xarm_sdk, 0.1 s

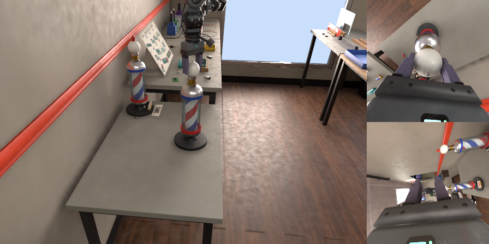R 362 61 526, 59 81 0, 0 0 -100, 34. L 321 697 388, 0 0 -100, 69 72 1, 65. Base. Camera 252 1806 822, 8 -84 -54, -100 -10 0
right.set_servo_cartesian([361.9, 61.5, 526.2, -89.8, 0.0, -36.0])
right.set_gripper_position(309)
left.set_servo_cartesian([321.2, 697.3, 387.7, 179.7, 0.0, 136.3])
left.set_gripper_position(585)
base.move(0.0, 0.0, 0.0)

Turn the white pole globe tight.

right.set_servo_cartesian([361.7, 61.5, 526.1, -89.8, 0.0, -36.1])
left.set_servo_cartesian([320.2, 698.2, 387.7, 180.1, -0.2, 110.1])
left.set_gripper_position(556)
base.move(0.0, 0.1, 0.0)
